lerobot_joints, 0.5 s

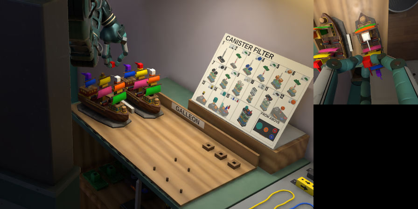R joints -24 40 79 -44 -111 -110, 560 133 1050, 1 0 -100, -41 91 -1, 16, tips 0 -16 153, 16 9 153, -13 7 152. Torso joints 790. Base. Camera -795 -590 1705, 82 32 -48, 39 -92 6
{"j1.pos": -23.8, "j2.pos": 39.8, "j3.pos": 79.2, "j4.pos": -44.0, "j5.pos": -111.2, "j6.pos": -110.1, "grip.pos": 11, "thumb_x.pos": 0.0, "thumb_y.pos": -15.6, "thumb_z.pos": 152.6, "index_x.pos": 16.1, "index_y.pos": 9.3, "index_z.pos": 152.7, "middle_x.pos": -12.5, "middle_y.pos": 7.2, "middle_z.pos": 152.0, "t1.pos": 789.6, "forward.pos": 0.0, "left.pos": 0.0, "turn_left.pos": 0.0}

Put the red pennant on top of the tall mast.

{"j1.pos": -27.9, "j2.pos": 42.7, "j3.pos": 68.4, "j4.pos": -42.8, "j5.pos": -109.5, "j6.pos": -100.1, "grip.pos": 0, "thumb_x.pos": 0.0, "thumb_y.pos": -9.2, "thumb_z.pos": 149.6, "index_x.pos": 7.0, "index_y.pos": 2.3, "index_z.pos": 147.7, "middle_x.pos": -6.1, "middle_y.pos": 4.0, "middle_z.pos": 148.5, "t1.pos": 789.6, "forward.pos": -0.2, "left.pos": 0.0, "turn_left.pos": 0.0}
